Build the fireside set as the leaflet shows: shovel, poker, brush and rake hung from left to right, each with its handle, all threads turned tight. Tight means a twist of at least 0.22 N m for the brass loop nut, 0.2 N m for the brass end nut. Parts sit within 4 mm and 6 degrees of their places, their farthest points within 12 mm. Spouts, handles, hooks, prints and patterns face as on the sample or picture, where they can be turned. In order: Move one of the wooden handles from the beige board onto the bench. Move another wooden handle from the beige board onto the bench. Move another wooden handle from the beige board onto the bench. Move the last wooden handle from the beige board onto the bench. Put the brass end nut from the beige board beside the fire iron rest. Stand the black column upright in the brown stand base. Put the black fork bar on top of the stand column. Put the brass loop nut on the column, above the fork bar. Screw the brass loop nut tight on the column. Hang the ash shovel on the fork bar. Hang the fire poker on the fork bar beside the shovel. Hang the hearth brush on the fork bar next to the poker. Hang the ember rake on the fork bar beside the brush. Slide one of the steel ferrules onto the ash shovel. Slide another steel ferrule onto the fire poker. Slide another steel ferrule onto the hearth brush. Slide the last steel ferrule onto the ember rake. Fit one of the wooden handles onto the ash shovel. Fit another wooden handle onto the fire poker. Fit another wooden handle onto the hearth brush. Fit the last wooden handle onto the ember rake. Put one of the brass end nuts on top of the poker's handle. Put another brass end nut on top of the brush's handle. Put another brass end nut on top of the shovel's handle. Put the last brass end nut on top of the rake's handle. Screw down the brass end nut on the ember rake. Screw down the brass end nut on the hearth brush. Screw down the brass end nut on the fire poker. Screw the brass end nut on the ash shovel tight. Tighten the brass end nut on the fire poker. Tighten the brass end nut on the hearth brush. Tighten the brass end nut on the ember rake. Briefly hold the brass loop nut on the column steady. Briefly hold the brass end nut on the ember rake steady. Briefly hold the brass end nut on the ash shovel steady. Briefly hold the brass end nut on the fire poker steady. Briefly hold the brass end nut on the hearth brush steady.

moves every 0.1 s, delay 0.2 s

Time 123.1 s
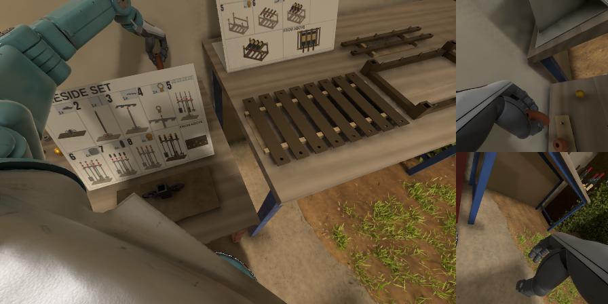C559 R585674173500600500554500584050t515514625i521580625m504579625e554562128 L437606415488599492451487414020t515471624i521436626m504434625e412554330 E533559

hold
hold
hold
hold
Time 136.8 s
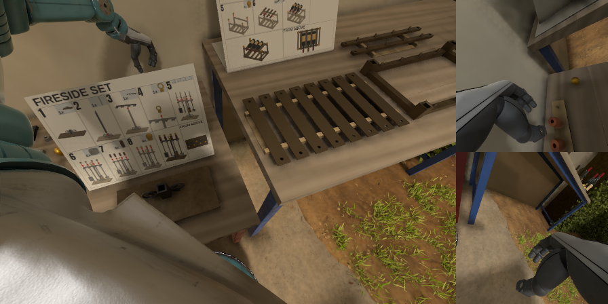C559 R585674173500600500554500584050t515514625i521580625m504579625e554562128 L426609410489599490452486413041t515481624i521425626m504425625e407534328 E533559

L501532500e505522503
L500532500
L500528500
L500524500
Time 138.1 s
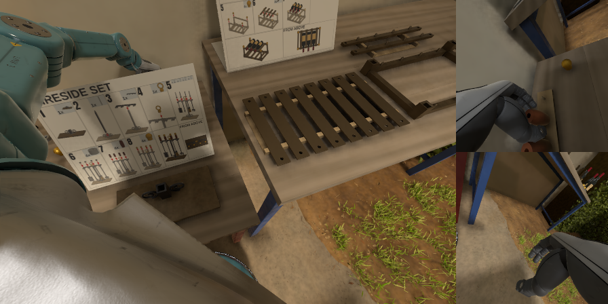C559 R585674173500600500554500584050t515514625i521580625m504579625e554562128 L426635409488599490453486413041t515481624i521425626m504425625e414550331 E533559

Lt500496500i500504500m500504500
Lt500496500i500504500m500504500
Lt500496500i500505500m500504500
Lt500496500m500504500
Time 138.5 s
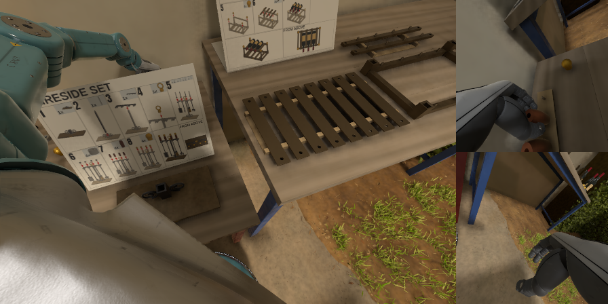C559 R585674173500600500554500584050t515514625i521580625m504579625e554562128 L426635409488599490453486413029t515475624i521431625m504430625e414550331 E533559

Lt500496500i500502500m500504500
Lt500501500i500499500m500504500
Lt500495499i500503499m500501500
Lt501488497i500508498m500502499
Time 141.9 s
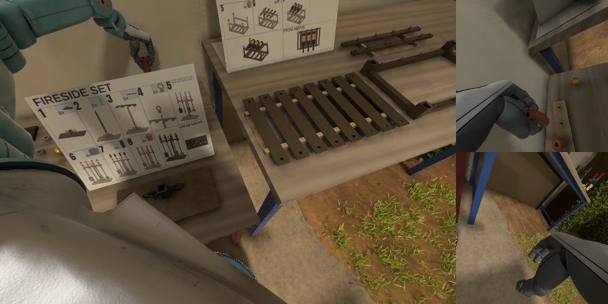C559 R585674173500600500554500584050t515514625i521580625m504579625e554562128 L426606409488599490452486414020t515471624i522436626m504434625e403542326 E533559

Le500510499
Le500512499
Le500511498
Le501511499
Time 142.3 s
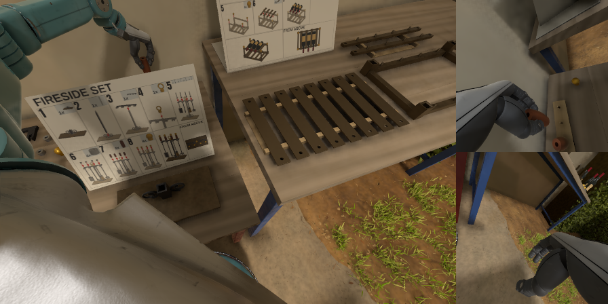C559 R585674173500600500554500584050t515514625i521580625m504579625e554562128 L426606410488599490452486414020t516471624i521436626m504435625e403546325 E533559

Le502512499
Le503514499
Le503513499
Le504513499
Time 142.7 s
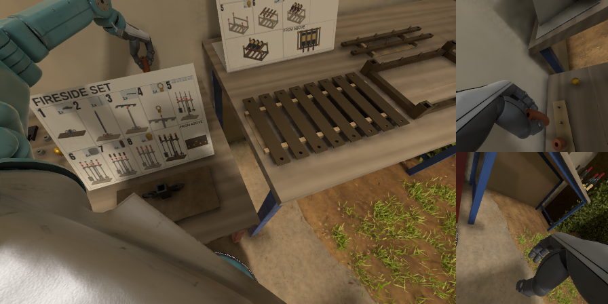C559 R585674173500600500554500584050t515514625i521580625m504579625e554562128 L426606409488599490452486414020t516471624i520436626m504435625e403551325 E533559

Le505514500
Le506515500
Le508516500
Le509516500
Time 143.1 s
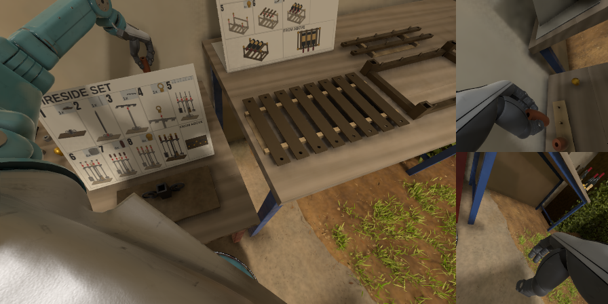C559 R585674173500600500554500584050t515514625i521580625m504579625e554562128 L426606409488599490452486414020t516471624i520436626m504435625e405557324 E533559

Lt501483495i500512496e511516501
Le513516501
Le514516502
L500500500e513513502
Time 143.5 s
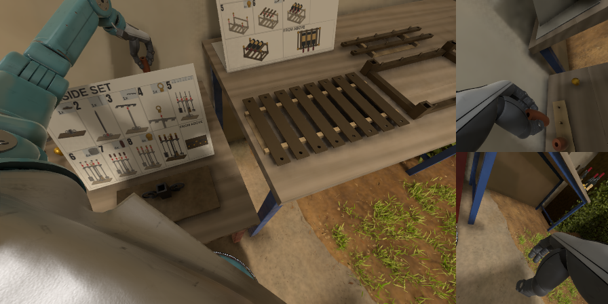C559 R585674173500600500554500584050t515514625i521580625m504579625e554562128 L426606409488599490452486414020t516471624i521436625m504435625e409563324 E533559

Le508507501
hold
hold
hold
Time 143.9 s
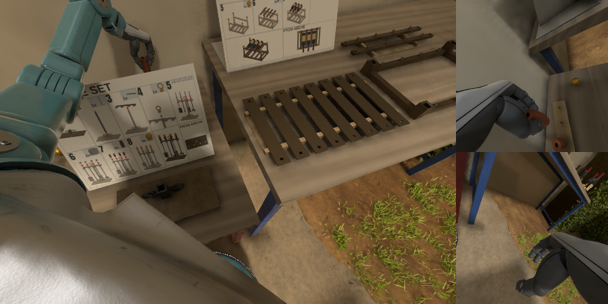C559 R585674173500600500554500584050t515514625i521580625m504579625e554562128 L426606409488599490452486414020t516471624i521436625m504435625e414569325 E533559

L498491494500499500500
L494480487
L490469479500499500500
L489462474500498500500
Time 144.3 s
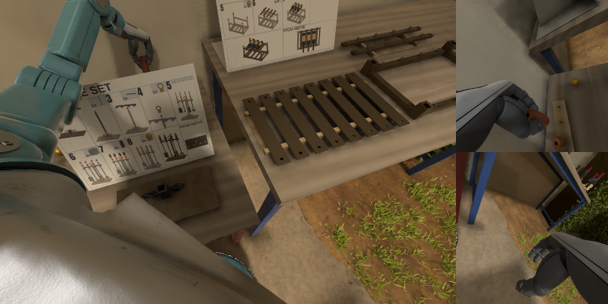C559 R585674173500600500554500584050t515514625i521580625m504579625e554562128 L425604408488599490453486413020t516471624i521436625m504435625e413569324 E533559

L488457471500498499500
L487455470500498499500
L487455470500498500500
L487456469500498500500
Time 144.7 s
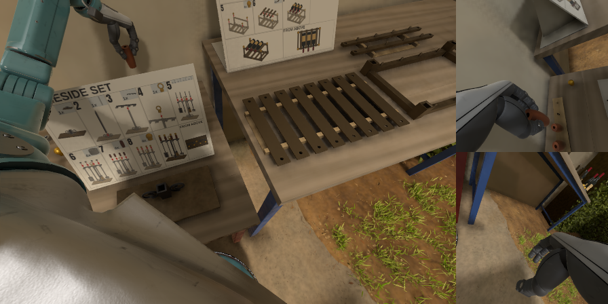C559 R585674173500600500554500584050t515514625i521580625m504579625e554562128 L420587397489599491454487412020t515471624i521436625m504435625e402566318 E533559

L486458467500498499500
L484460465499498499500e483488487
L483465462499497499500e481488483
L482470458500497500500e483494481
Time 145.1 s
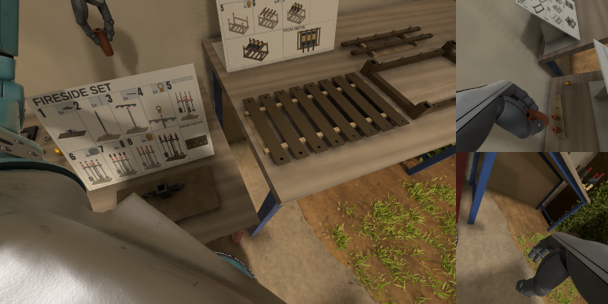C559 R585674173500600500554500584050t515514625i521580625m504579625e554562128 L414569383490599492457488410020t515471624i521436625m504435625e395563313 E533559

L480478454500497500500e486503480
L479485452499497499500e485505475
L479492452499497499500e482503468
L479495452500497500500e479500459
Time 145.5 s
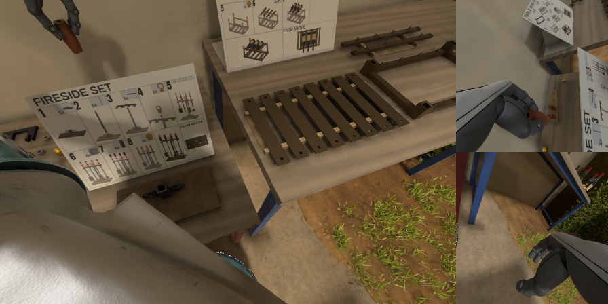C559 R585674173500600500554500584050t515514625i521580625m504579625e554562128 L407558365490599492461489409020t515471624i521436625m504435625e388561306 E533559

L479499451500496500500e480501454
L478499450500496499500e483501451
L477500449499496499500t500483495m501506497e487502450
L477500449499497499500e491502449
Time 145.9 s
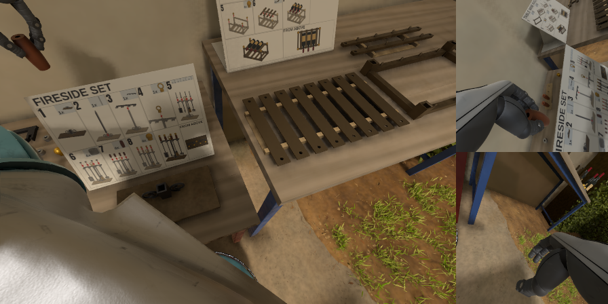C559 R585674173500600500554500584050t515514625i521580625m504579625e554562128 L398556345491599493465490407020t515471624i521436625m504435625e380562289 E533559

L477503449500497499500e496504447
L477507450500497499500e501508446
L478514451500496499500e507510441
L480521454500496500500e513508435
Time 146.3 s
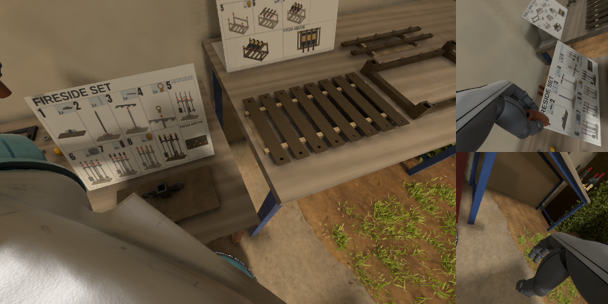C559 R585674173500600500554500584050t515514625i521580625m504579625e554562128 L389557323492599493470491405020t514471624i521436625m504434625e377564268 E533559

L482529458500497500500e520513442
L483535462500498500500e526520453
L485542468500498499500e531530466
L488545472500498499500t503483495e534534474
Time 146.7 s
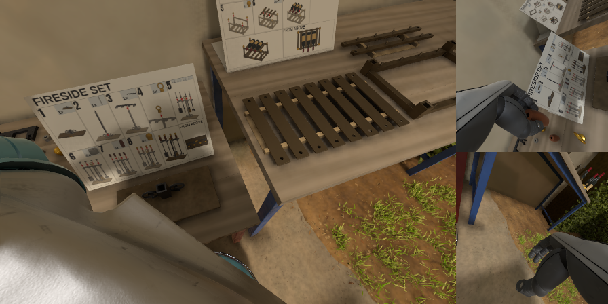C559 R585674173500600500554500584050t515514625i521580625m504579625e554562128 L381567305493600493474491404020t514471624i521436625m504434625e382568243 E533559

L489547474500498500500e535531479
L489547475
L489547475500498500500
L489547475
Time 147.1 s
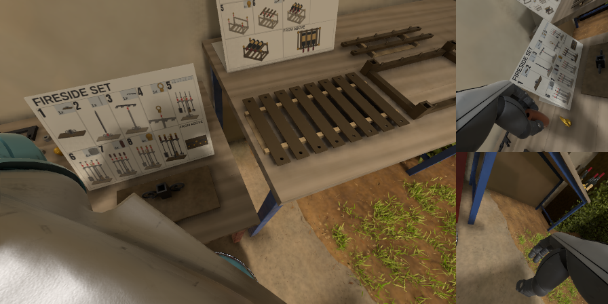C559 R585674173500600500554500584050t515514625i521580625m504579625e554562128 L375586292494600493477492403020t515471624i521436625m504435625e396582230 E533559

L489548474500498500500
L489547475e530518496
L490545478500499500500e527525511
L492542482500499500500e524528522
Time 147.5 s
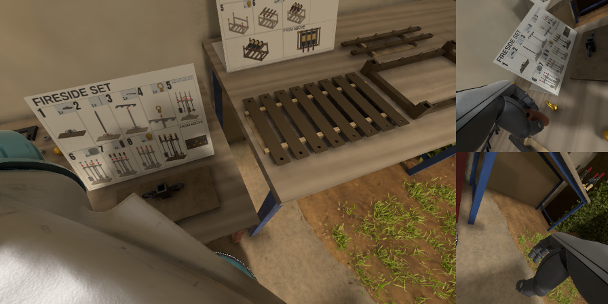C559 R585674173500600500554500584050t515514625i521580625m504579625e554562128 L371607281494600494479493402020t515471624i521436625m504435625e411590223 E533559

L495539488e521525525
L498535494e517521525
L499529498e513517523
L500523500e510513519
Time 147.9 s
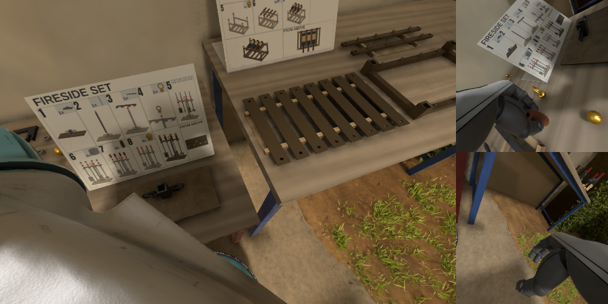C559 R585674173500600500554500584050t515514625i521580625m504579625e554562128 L368625275495600494480493402020t515471624i521436625m504435625e421600230 E533559

L500514500e506507512
hold
hold
hold
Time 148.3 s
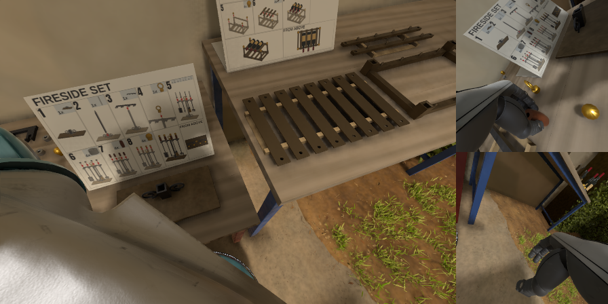C559 R585674173500600500554500584050t515514625i521580625m504579625e554562128 L368633274495600494480493402020t515471624i521436625m504435625e426606238 E533559

hold
L500505501
L500510501499500499500
L500511501e502502505
L500508500e502503507
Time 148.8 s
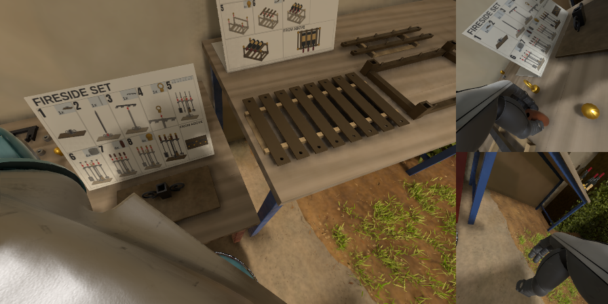C559 R585674173500600500554500584050t515514625i521580625m504579625e554562128 L368634275495600494480493402020t515471624i521436625m504435625e426606238 E533559

L500504500t503483495i499512496e502503505
Lt503487497i499509497m500505499
Lt501496499i500503499m500502499
Lt499500500i500499500m500499500
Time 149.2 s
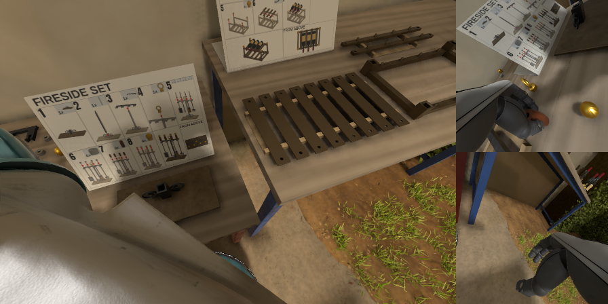C559 R585674173500600500554500584050t515514625i521580625m504579625e554562128 L368637275495600493480492402020t515471624i521436625m504435625e427607240 E533559

Lt499501500i500499500m500498500
Lt499501500i500498500m500498500
Lt500502500i500498500m500498500
Lt500506500i500493500m500495500
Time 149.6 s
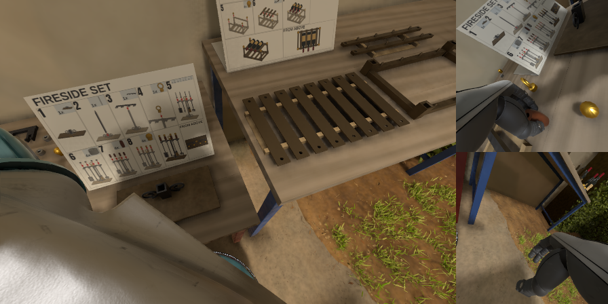C559 R585674173500600500554500584050t515514625i521580625m504579625e554562128 L368637275495600493480492402024t515473625i521435625m504433625e427607240 E533559

Lt500508500i500492500m500492500
Lm500495500
hold
hold
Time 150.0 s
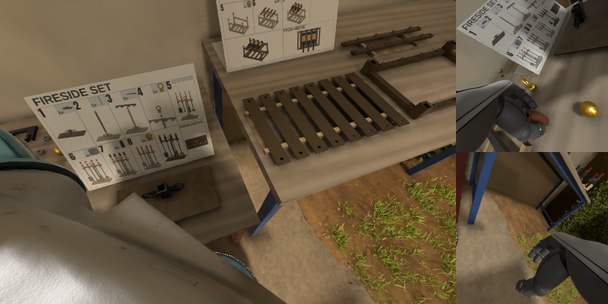C559 R585674173500600500554500584050t515514625i521580625m504579625e554562128 L368637275495600493480492402037t515479625i521427625m504426625e427607240 E533559

Li500499500
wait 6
L500489500e496496493
L500477500e492491485
L500467500e487486479
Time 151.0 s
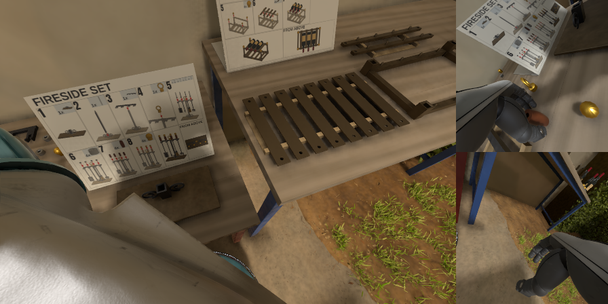C559 R585674173500600500554500584050t515514625i521580625m504579625e554562128 L368637275495600493480492402041t515481625i521425625m504426625e427607240 E533559

L499463503e482482476
L495465516499501499500e472478480
L491470532498502498500e462474489
L487479545498503498500e457476505
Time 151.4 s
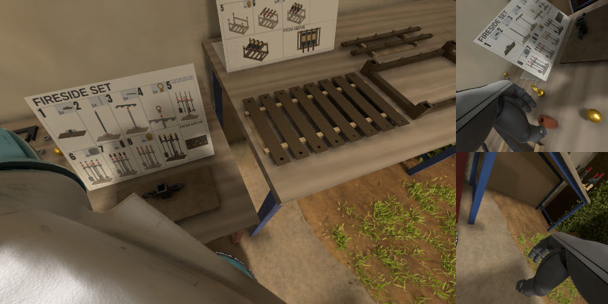C559 R585674173500600500554500584050t515514625i521580625m504579625e554562128 L367623276495600492480491402041t515481625i521425625m504426625e421601232 E533559

L485486551498504498500e457481521
L484489553497504498500e457479527
L484489553497504498500e460479533
L485489553498504498500e465481540
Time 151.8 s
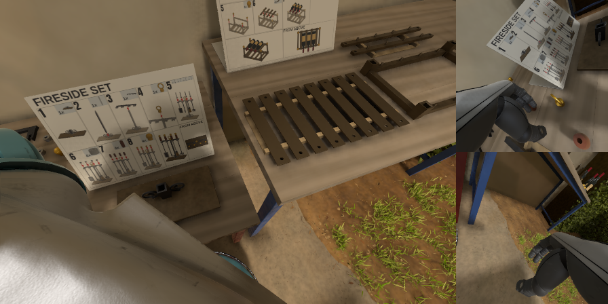C559 R585674173500600500554500584050t515514625i521580625m504579625e554562128 L362614295498599488475488404041t515481625i521425625m504426625e404592234 E533559

L486490554498504498500
L489490554498504498500
L493490554498503499500
L501490555498503499500
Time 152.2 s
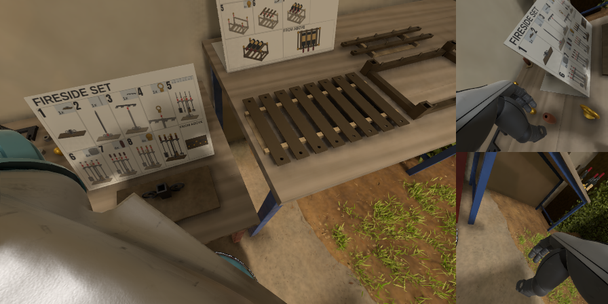C559 R585674173500600500554500584050t515514625i521580625m504579625e554562128 L356610317501599484469485406041t515481625i521425625m504426625e388583250 E533559

L508491554498503499500
L516493552
L523495550500501500500
L529496548
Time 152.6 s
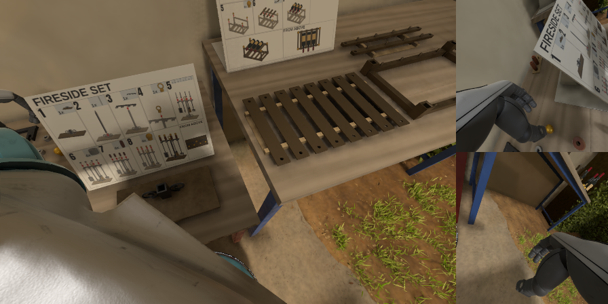C559 R585674173500600500554500584050t515514625i521580625m504579625e554562128 L357606340502598480464482408041t515481625i521425625m504426625e382575270 E533559

L533497545
L535498543
L536499542
L538501541e509495528
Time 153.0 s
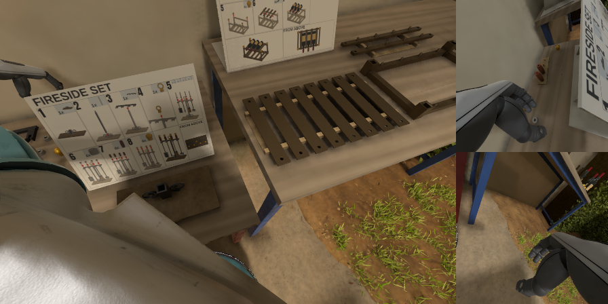C559 R585674173500600500554500584050t515514625i521580625m504579625e554562128 L370604360502598480464482409041t515481625i521425625m504426625e383571285 E533559

L539503540
L540504540
L541505539
L541505537
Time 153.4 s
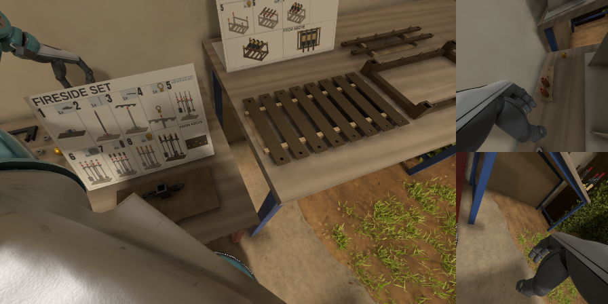C559 R585674173500600500554500584050t515514625i521580625m504579625e554562128 L385605378501598480464482409041t515481625i521425625m504426625e386568297 E533559

L541506535
L539506534
L537506533
L532505528
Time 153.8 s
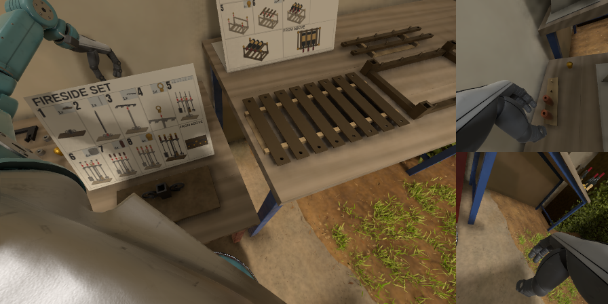C559 R585674173500600500554500584050t515514625i521580625m504579625e554562128 L402607393501598480464481409041t515481625i521425625m504426625e391562309 E533559

L524503520
L513501511
hold
hold
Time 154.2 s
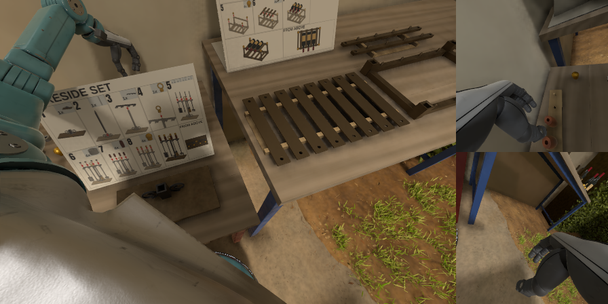C559 R585674173500600500554500584050t515514625i521580625m504579625e554562128 L414609403502598480464482409041t515481625i521425625m504426625e403563320 E533559

hold
hold
Le497495500
Le494490500
Le492486499
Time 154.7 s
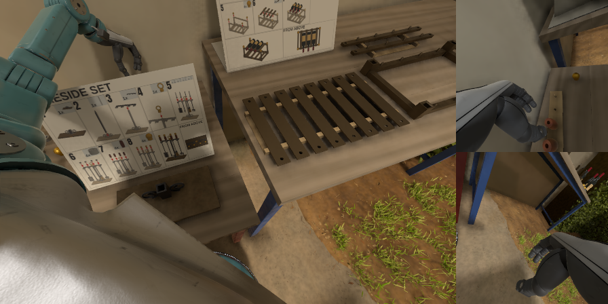C559 R585674173500600500554500584050t515514625i521580625m504579625e554562128 L414609404502598480464482408041t515481625i521425625m504426625e404563321 E533559

Le492485499
Le493485499
Le495486500
Le496487501
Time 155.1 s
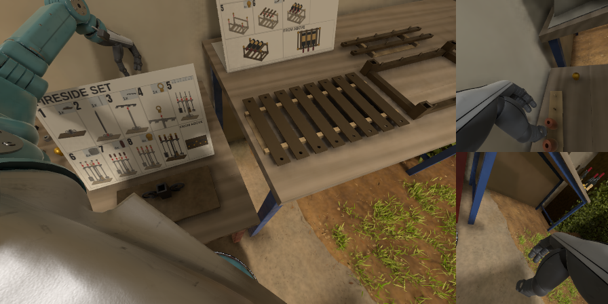C559 R585674173500600500554500584050t515514625i521580625m504579625e554562128 L414609404502598480464482409041t515481625i521425625m504426625e401558321 E533559

Le497488501
Le498489501
Le498489500
L500500500
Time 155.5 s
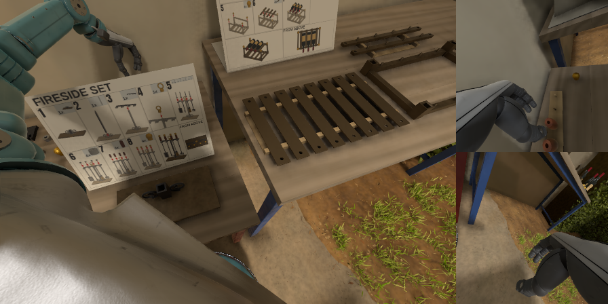C559 R585674173500600500554500584050t515514625i521580625m504579625e554562128 L414609404502598480464482408041t515481625i521425625m504426625e399552321 E533559

Le499491500
hold
Le500490501
hold
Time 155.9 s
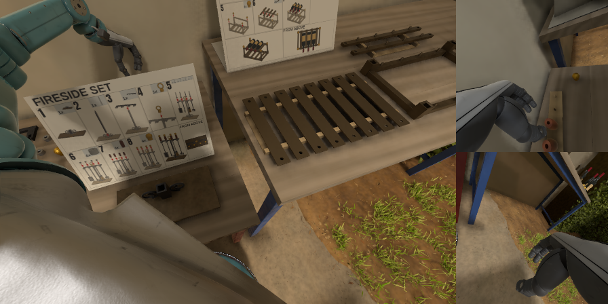C559 R585674173500600500554500584050t515514625i521580625m504579625e554562128 L414609404502598480464482409041t515481625i521425625m504426625e399548321 E533559

Le501491503
hold
Le500492500
hold
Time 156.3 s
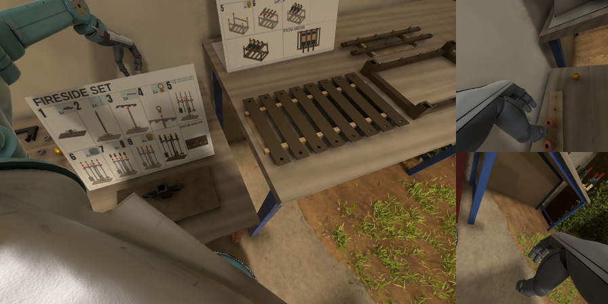C559 R585674173500600500554500584050t515514625i521580625m504579625e554562128 L414609404502598480464482409041t515481625i521425625m504426625e399545322 E533559

Le501491501
hold
Le502492502
Le503491503
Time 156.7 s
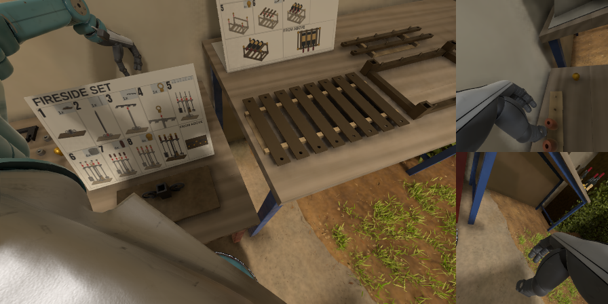C559 R585674173500600500554500584050t515514625i521580625m504579625e554562128 L414609404502598480464482409041t515481625i521425625m504426625e399542323 E533559

hold
L500500500e503491502
Le503491502
hold
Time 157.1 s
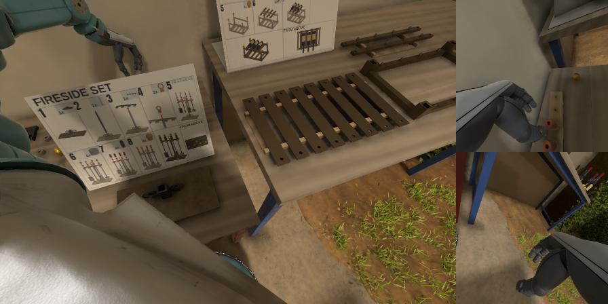C559 R585674173500600500554500584050t515514625i521580625m504579625e554562128 L414609404502598481464483408041t515481625i521425625m504426625e400539323 E533559

hold
hold
L499511499
L499521499
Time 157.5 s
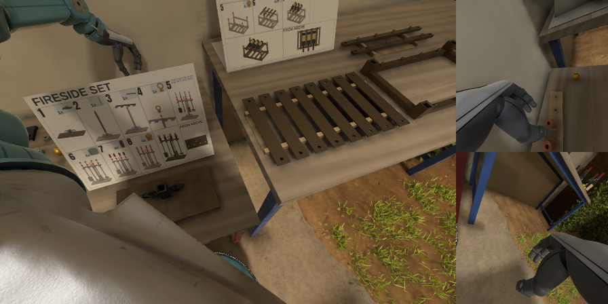C559 R585674173500600500554500584050t515514625i521580625m504579625e554561128 L414609404502598481464483408041t515481625i521425625m504426625e401536324 E533559

L499530500e507516505
L500532500e507520504
L499532499e508520504
L499528500
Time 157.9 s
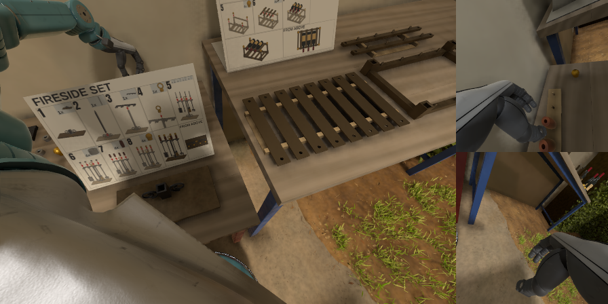C559 R585674173500600500554500584050t515514625i521580625m504579625e554562128 L414616404502598480464483409041t515481625i521425625m504426625e403540325 E533559

L500525500
L500521500
L500518500
L500515500
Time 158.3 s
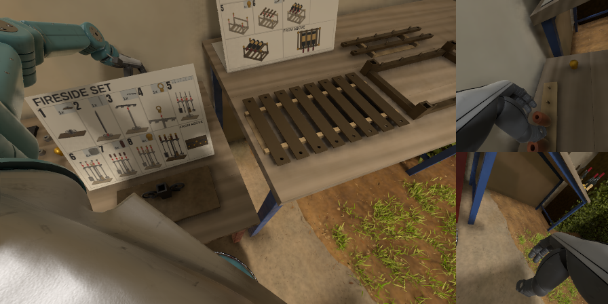C559 R585674173500600500554500584050t515514625i521580625m504579625e554562128 L414629404502598480464482409041t515481625i521425625m504426625e407548327 E533559

L501510500500500501500
hold
hold
Lt500496500i500503500m500502500
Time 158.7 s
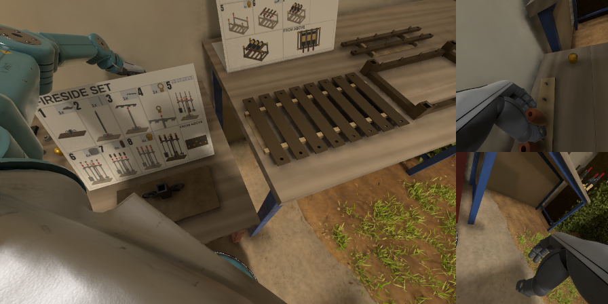C559 R585674173500600500554500584050t515514625i521580625m504579625e554562128 L414635404502598480464482408041t515481625i521425625m504426625e410552328 E533559

Lt500494500i500505500m500504500
Li500505500m500504500
Lt500495500i500505500m500504500
Lt500496500i500505500m500504500
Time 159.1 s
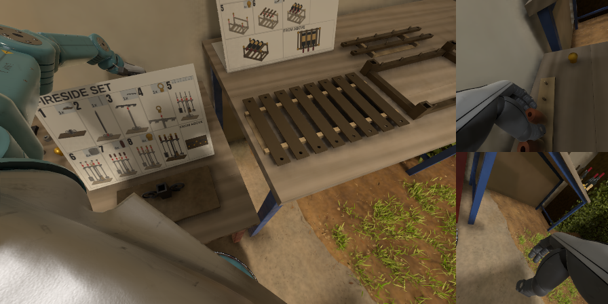C559 R585674173500600500554500584050t515514625i521580625m504579625e554562128 L414635404501598480464482408033t515477625i521429625m504428625e410552329 E533559

Lt500496500i500505500m500504500
Lt500495500i500505500m500504500
Lt500500499i500501500m500504501
Lt500496499i500503499m500501500
